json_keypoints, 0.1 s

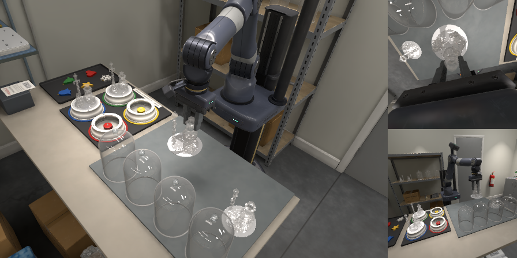R 560 163 249, 1 0 -100, 6 -100 0, 30. Base. Camera 1030 570 763, -58 -49 -65, -69 72 8
{"arm": {"points": [559.0, 162.9, 369.3, 558.1, 187.7, 249.2, 561.2, 137.4, 249.3]}, "base": [0.0, 0.0, 0.000]}

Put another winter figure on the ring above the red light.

{"arm": {"points": [568.0, 105.0, 382.5, 568.9, 114.5, 262.5, 567.9, 94.4, 262.6]}, "base": [0.1, -0.1, 0.000]}
